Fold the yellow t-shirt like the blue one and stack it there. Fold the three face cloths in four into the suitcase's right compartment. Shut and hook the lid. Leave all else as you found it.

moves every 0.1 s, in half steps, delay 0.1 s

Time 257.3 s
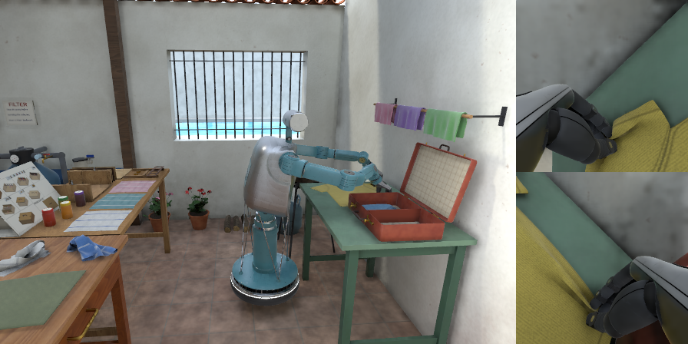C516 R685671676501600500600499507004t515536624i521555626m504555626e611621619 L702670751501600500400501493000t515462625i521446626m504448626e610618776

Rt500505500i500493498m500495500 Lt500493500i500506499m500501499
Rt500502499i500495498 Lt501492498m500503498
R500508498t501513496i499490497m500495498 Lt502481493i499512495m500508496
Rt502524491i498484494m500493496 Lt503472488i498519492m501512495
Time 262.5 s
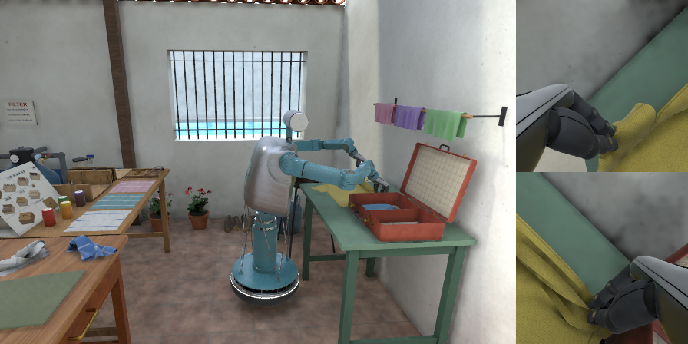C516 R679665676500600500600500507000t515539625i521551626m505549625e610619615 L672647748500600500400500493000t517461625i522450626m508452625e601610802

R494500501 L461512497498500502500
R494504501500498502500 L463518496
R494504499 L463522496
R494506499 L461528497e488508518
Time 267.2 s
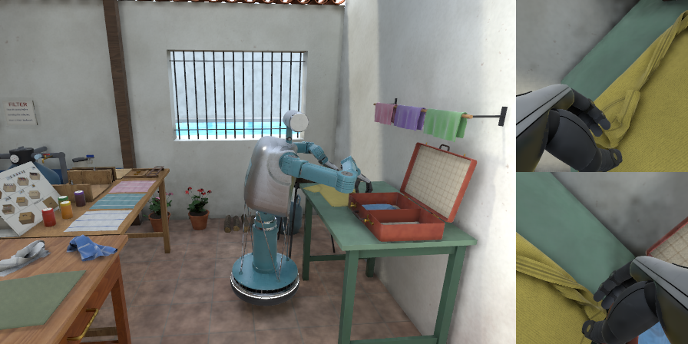C516 R652658674500600500600499507029t515525624i521569625m504569625e604617603 L623658744500600500400500493030t515476624i521431625m504430625e591616815

R490442503 L494442499
R492444503 L494446499
R496466502 L496466499
L500488500
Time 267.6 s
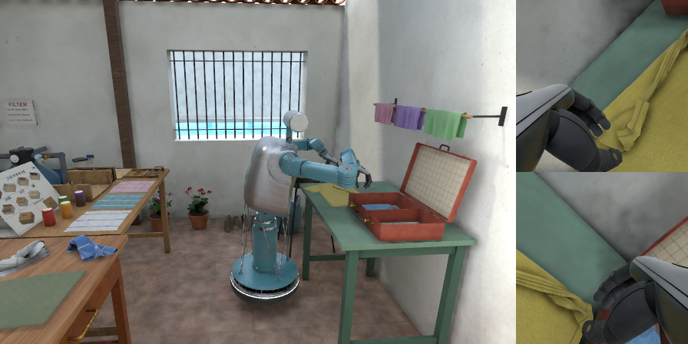C516 R650646675500600500600500507029t515525624i521569625m504569625e605611603 L621646744500600500400500492030t515476624i521431625m504430625e592610815

R500500500
L500500500
R502502500t500502500i500497500m500498500
R516516498t500503500m500499500
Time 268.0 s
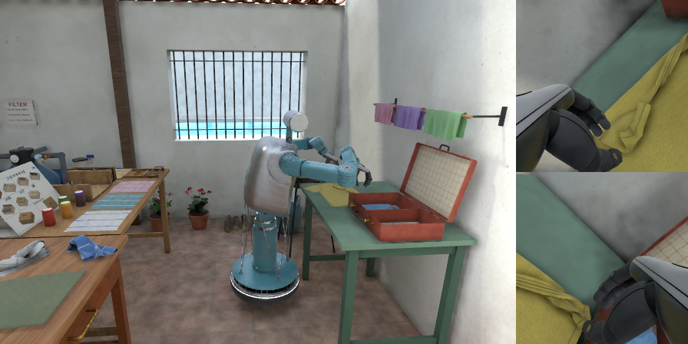C516 R650644675500600500600500507029t515525624i521569625m504569625e605610604 L621644744500600500400500493030t515476624i521431625m504430625e593609814

R528530497t501511498i500492498m500496499
R534538496t500501500i500499500m500499500
R536540496t500506499i500495499m500497499
R536538498t499496501i500503501m500501500
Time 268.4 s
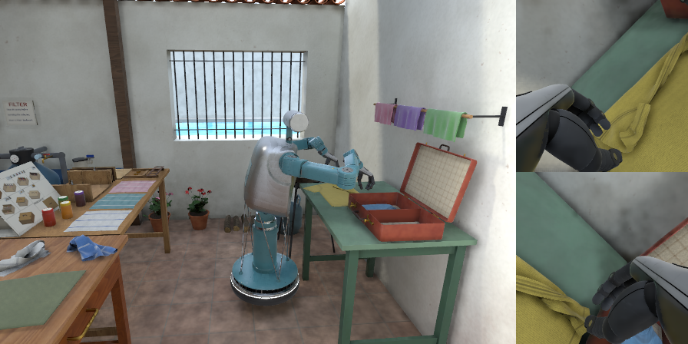C516 R655650674500600500600500507019t516530623i521564625m504566625e605613604 L621644744500600500400500493030t515476624i521431625m504430625e593609814

R534538496
R528542497m500501501e498514502
R520546496e498514500
R510530497
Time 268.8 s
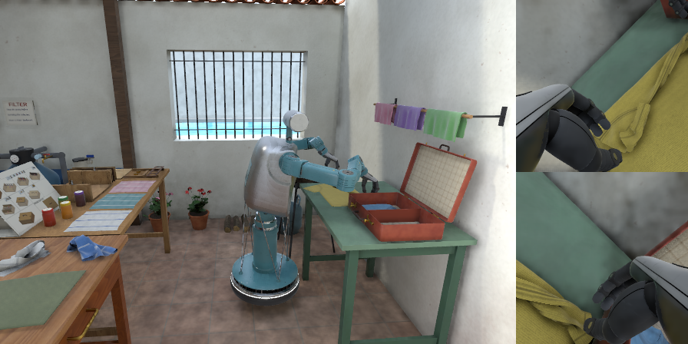C516 R662659673500600500600500507023t515528624i521566625m504567625e605617605 L621644744500600500400500493030t515476624i521431625m504430625e593609814

R504512500
hold
hold
R500510498
R500520498
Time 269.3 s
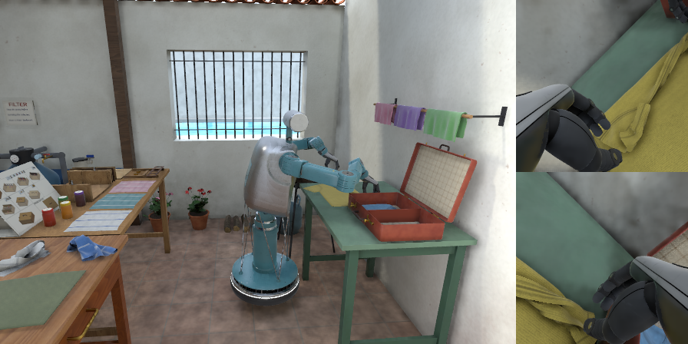C516 R663662673500600500600500507023t515528624i521566625m504566625e605618605 L621644744500600500400500493030t515476624i521431625m504430625e593609814

R500526498
R500524498500498500500
R500524498
R500524498
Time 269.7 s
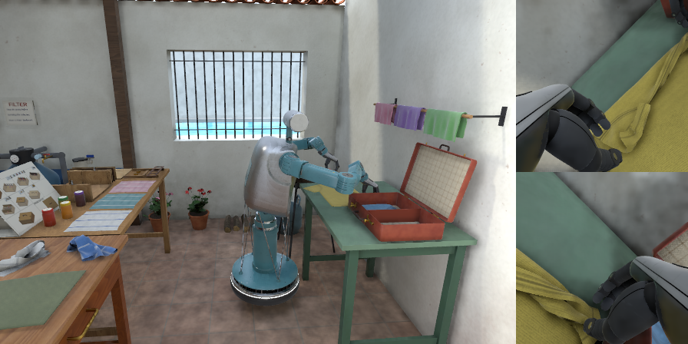C516 R663666673500600500600500508024t515528624i521566625m504566625e605620605 L621644744500600500400500493030t515476624i521431625m504430625e593609814

R502516498
hold
R500500500
hold
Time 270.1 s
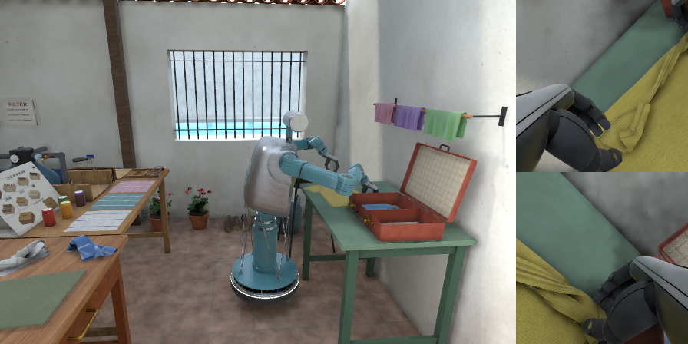C516 R663669673500600500600500508024t515528624i521566625m504566625e604622605 L621644744500600500400500493030t515476624i521431625m504430625e593609814

Rt500503500i500497500m500497500
Rt500505500i500495500m500495500
Rt500505500i500494500m500495500
Rt500504500i500494500m500494500
Rt500504500i500494500m500494500
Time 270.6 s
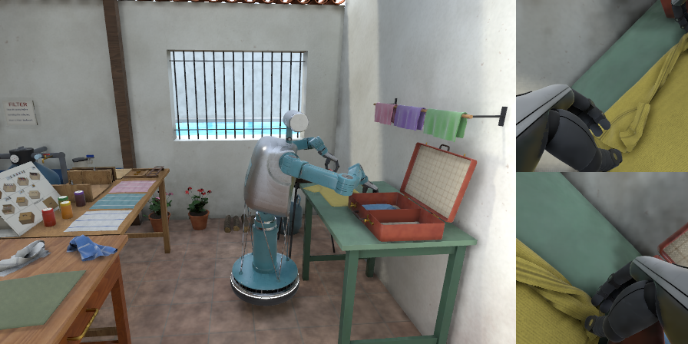C516 R663669673500600500600500508014t515532624i521561626m504561626e604622605 L621644744500600500400500493030t515476624i521431625m504430625e593609814

Rt500504500i500494500m500494500
Rt500504500i500494500m500494500
Rt500505500i500493500m500494500
Rt500505500i500493499m500494499
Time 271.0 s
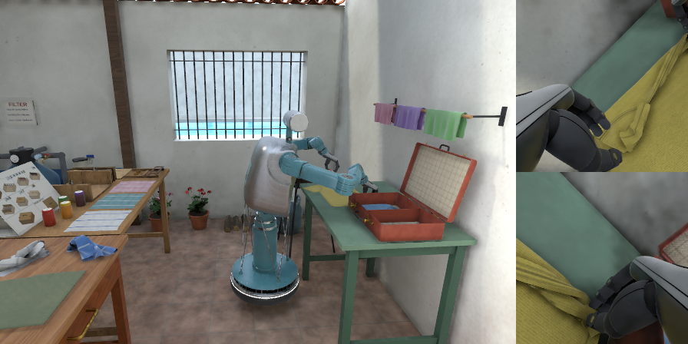C516 R663669673500600500600500508004t515535625i521554626m504554626e604622605 L621644744500600500400500493030t515476624i521431625m504430625e593609814

Rt500506500i500493498m500493499
Rt500507499
Ri499497499m500499499
Rt502515495i498491497m500496497
Rt503525490i497484493m501492495
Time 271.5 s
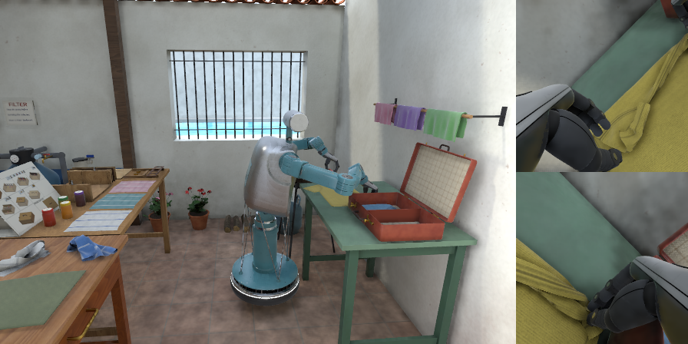C516 R663669673500600500600500508000t514538626i522551626m504550626e604622605 L621644744500600500400500493030t515476624i521431625m504430625e593609814

Rt504531486i497479490m501490495
Rm501490495
Ri496484492
Rt505528487i497484492
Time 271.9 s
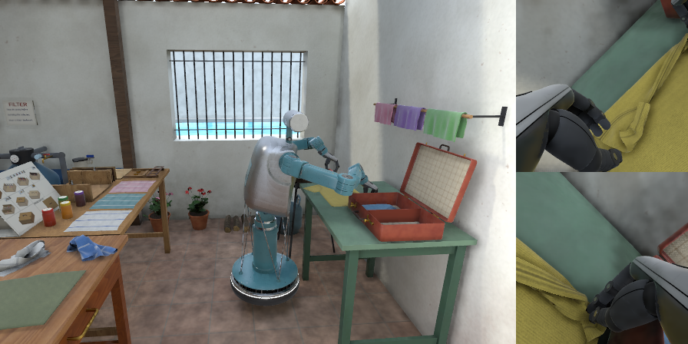C516 R663669673500600500600500508000t513541624i522546624m503548625e604622605 L621644744500600500400500493030t515476624i521431625m504430625e593609814

Ri497483491
hold
Rt506529487
hold
hold
Rm503490495
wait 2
R498494500
R496488500
R494484499
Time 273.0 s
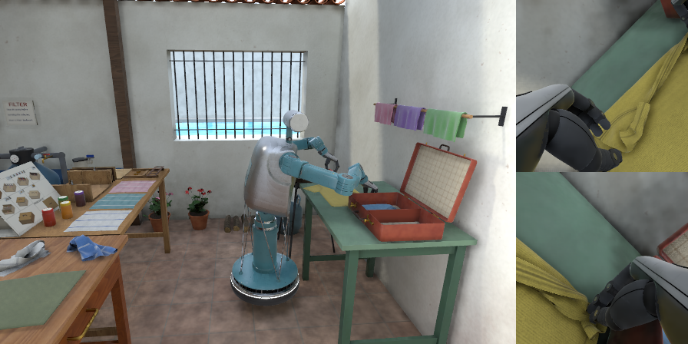C516 R663669673500600500600500508000t513541625i521546624m502548625e604622605 L621644744500600500400500493030t515476624i521431625m504430625e593609814

R494484499500502500500
R496482499
R496484500
R496490500
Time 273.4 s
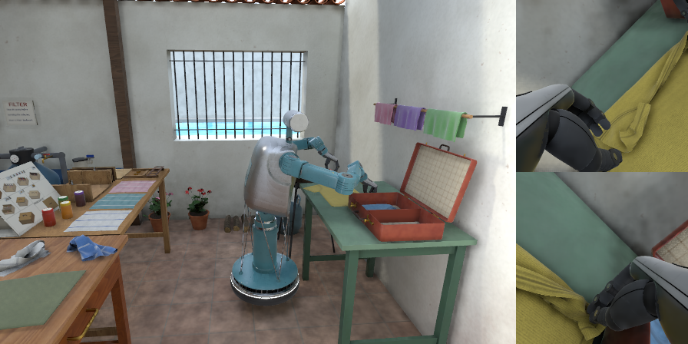C516 R662665672500600500600500507000t513541625i521546624m502548625e604620604 L621644744500600500400500493030t515476624i521431625m504430625e593609814

hold
hold
hold
R496500499
R490500499
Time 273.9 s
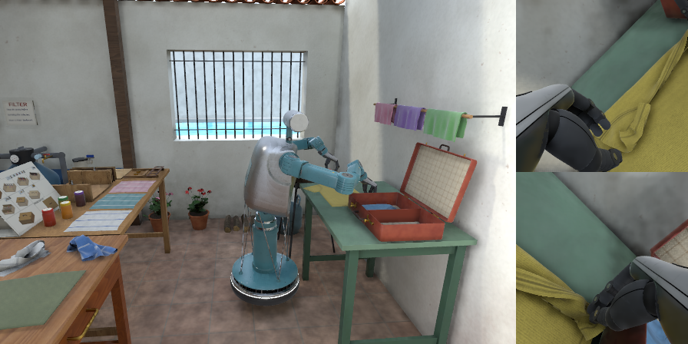C516 R661664673500600500600500507000t513541625i521546624m502548625e604620604 L621644744500600500400500493030t515476624i521431625m504430625e593609814

R488498499
R488498499
R488498497
R486500498
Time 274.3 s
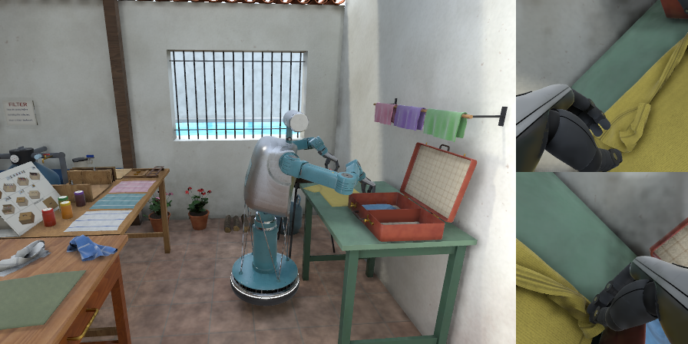C516 R659664672500600500600500507000t513541625i521546624m502548625e604620603 L621644744500600500400500493030t515476624i521431625m504430625e593609814

R486504498
R486506498
R486508500
R486508500
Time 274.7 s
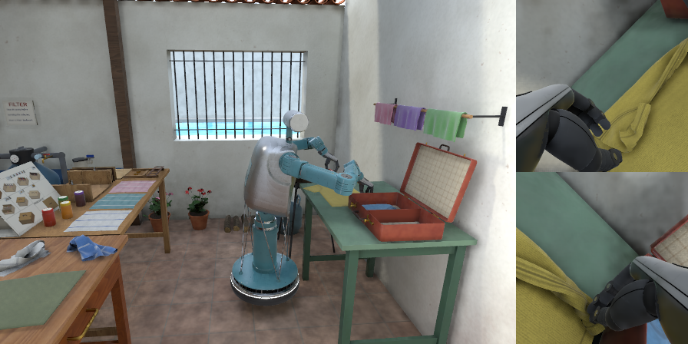C516 R655665672500600500600500507000t513541625i521546624m502548625e603620602 L621644744500600500400500493030t515476624i521431625m504430625e593609814

R486508500
R488506497
R492504499
hold
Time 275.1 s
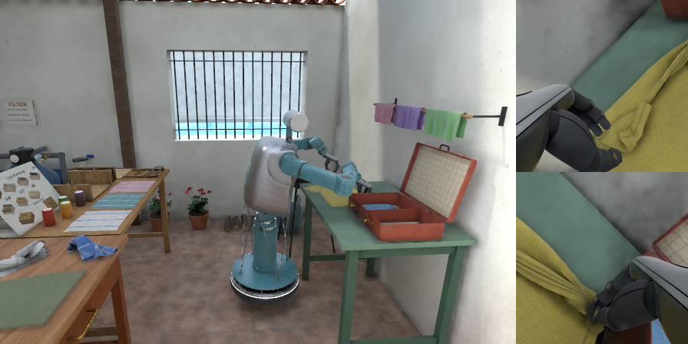C516 R653666672500600500600500507000t513541625i521546624m502548625e602621601 L621644744500600500400500493030t515476624i521431625m504430625e593609814

R500502500
hold
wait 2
R502504500e500494500
R502510500
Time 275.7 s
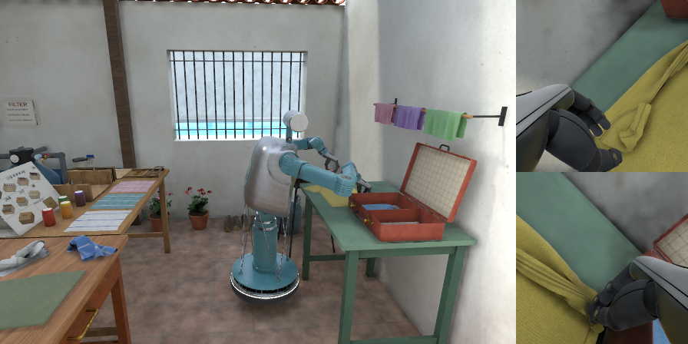C516 R653667672500600500600500507000t513541625i521546624m502548625e602622601 L621644744500600500400500493030t515476624i521431625m504430625e593609814

R502512500
R502512500
R502508500
hold
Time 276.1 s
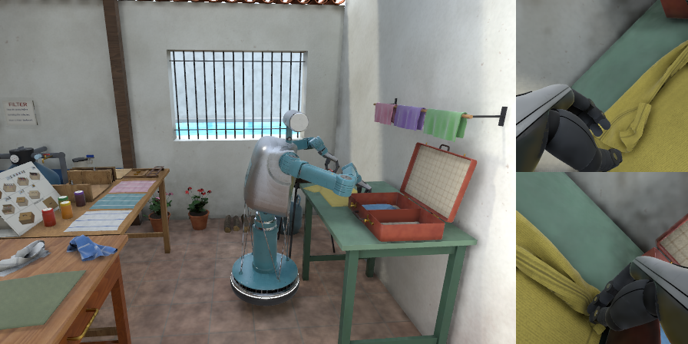C516 R653669672500600500600500507000t513541625i521546624m502548625e602622601 L621644744500600500400500493030t515476624i521431625m504430625e593609814

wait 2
Rt505525489i498486493m503493496
Rt504510495i499499499m502502498
Rt502492500i500512501m501509499
Rt502485501i501513500m500513500
